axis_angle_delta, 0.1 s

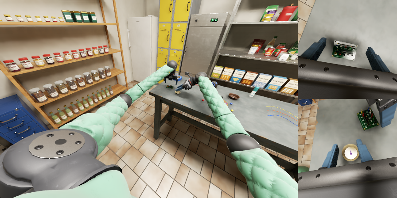R 925 315 851, -11 73 -68, 99 14 0, 45. L 1000 425 850, 35 9 -93, 26 -96 0, 100. Camera 136 58 1321, 64 48 -60, 60 -80 0

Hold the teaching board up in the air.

right position: 0.1 0.0 -0.7; rotation: -0.07 -0.62 -0.78 0.2
left position: 0.0 0.0 -0.7; rotation: 0.28 -0.96 -0.04 0.2
